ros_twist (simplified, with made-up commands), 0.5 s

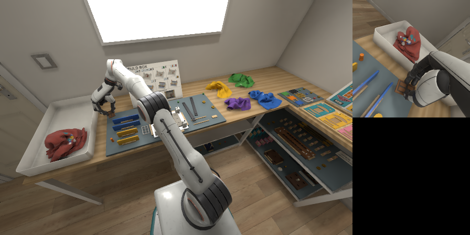R 711 353 99, 0 0 -100, -14 99 0, 18, tips 20 47 177, 34 83 178, 9 91 178, -14 61 80, -31 60 72. Base. Camera 17 131 669, 64 -23 -74, -34 -94 0

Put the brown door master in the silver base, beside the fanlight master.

twist: {linear: {x: -0.095, y: -0.196, z: 0.055}, angular: {x: 0.00, y: 0.01, z: -0.12}}
gripper: {position: 0.003}
thumb: {thumb_x: 0.000, thumb_y: 0.000, thumb_z: 0.000}
index: {index_x: 0.000, index_y: 0.000, index_z: 0.000}
middle: {middle_x: 0.000, middle_y: 0.000, middle_z: 0.000}
ring: {ring_x: 0.000, ring_y: 0.000, ring_z: 0.000}
little: {little_x: 0.000, little_y: 0.000, little_z: 0.000}
cmd_vel: {linear: {x: 0.000, y: 0.000}, angular: {z: 0.000}}
